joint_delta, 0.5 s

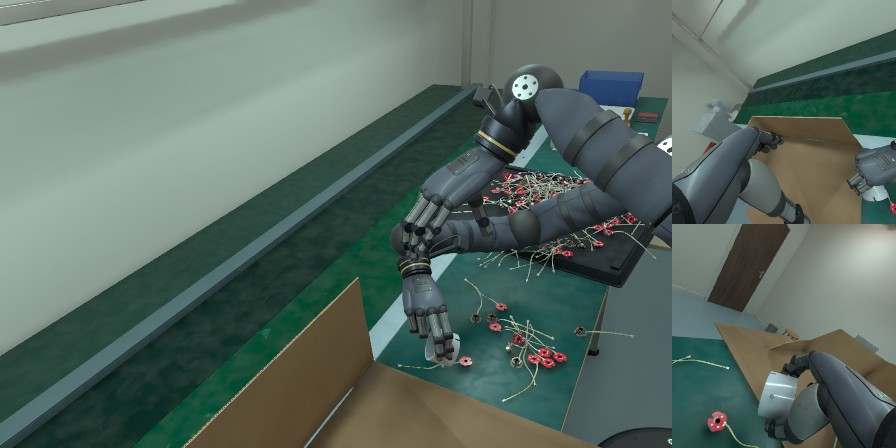R joints 48 30 -29 72 98 -82 -61, 593 -144 81, 0 40 -92, 15 91 39, 56, tips 15 10 124, 23 82 126, 6 81 125, -10 42 56, -22 42 51. L joints 109 0 -71 61 65 -97 56, 618 -53 376, 0 0 -100, -100 0 0, 96, tips 15 12 123, 21 -106 124, 4 -106 125, -13 -107 122, -28 -104 102. Torso joints 571. Camera 870 547 765, -13 -87 -48, -97 20 -9

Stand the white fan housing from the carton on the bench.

R412573561619505532324485t501512499i500495500m500494499r500500500l500500500
